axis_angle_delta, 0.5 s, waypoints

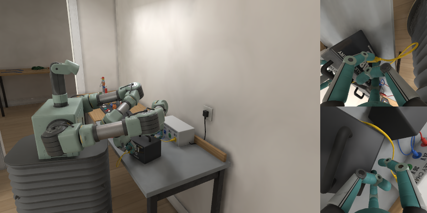R 498 104 100, -7 37 -93, 90 43 10, 31, tips 0 28 102, 18 11 147, -18 11 146. L 347 12 73, 42 26 -87, -74 -46 -49, 18, tips 0 -28 102, 11 1 142, -11 0 143. Base. Camera 271 -1055 685, 21 93 -31, 98 -22 1

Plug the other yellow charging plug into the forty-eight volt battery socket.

right position: 0.0 0.0 0.0; gripper: 3.1; thumb: 0.0 0.0 0.1; index: 0.0 0.1 0.0; middle: 0.0 0.0 0.0
left position: 0.4 0.4 -2.7; rotation: 0.57 -0.69 0.44 1.1; gripper: 2.2; thumb: 0.0 -0.1 0.0; index: -2.6 0.2 -1.6; middle: 2.6 0.3 -1.6
base: 0.0 0.0 0.0
